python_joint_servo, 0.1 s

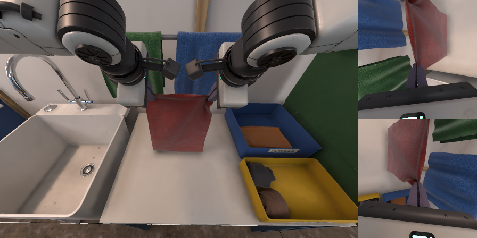R joints 128 35 -104 124 81 -79 1, 481 -111 1131, 63 -1 -78, 78 -2 63, 4. L joints 119 33 -95 122 77 -85 -2, 485 94 1131, 63 -1 -78, -78 2 -63, 3. Torso joints 386. Base. Head 0 45. Camera 151 0 1358, 71 0 -71, 0 -100 0
right.servo_j([2.226, 0.604, -1.814, 2.156, 1.409, -1.381, 0.017])
right.gripper.move(0.004)
left.servo_j([2.072, 0.582, -1.656, 2.122, 1.351, -1.483, -0.035])
left.gripper.move(0.003)
torso.move(0.386)
base.move(0.000, 0.000, 0.000)
head.move(0.000, 0.787)

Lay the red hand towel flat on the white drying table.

right.servo_j([2.201, 0.613, -1.816, 2.175, 1.459, -1.374, 0.022])
right.gripper.move(0.000)
left.servo_j([2.045, 0.579, -1.653, 2.130, 1.413, -1.495, -0.034])
left.gripper.move(0.000)
head.move(0.002, 0.787)
